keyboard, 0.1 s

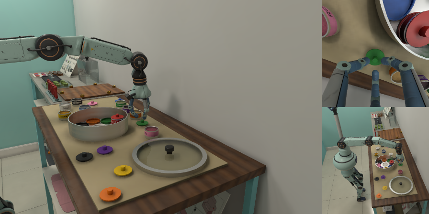R -84 387 1102, 4 100 6, -49 -3 87, 32, tips 0 -24 147, 21 12 147, -21 12 146. Base. Camera 444, 0 30 95, 100 -1 0

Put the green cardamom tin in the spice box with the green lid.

> f8 x7 thumb 0 5 0 index -4 -3 0 middle 4 -2 0
